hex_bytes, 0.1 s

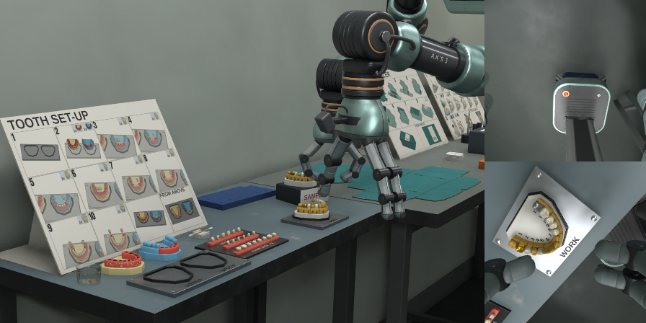R 205 381 1758, -1 100 1, 100 1 9, 47, tips 0 -33 131, 12 31 132, -12 31 132. L 174 273 1149, 0 100 0, -56 0 83, 126, tips 0 75 145, 12 -74 147, -12 -74 147. Base. Camera 1293, 0 19 98, 100 -2 0

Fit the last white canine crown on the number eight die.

7F782077A7F67DF7FF9A0800800800800800800800800800800800800800800800000800800800800800800800800800800800800
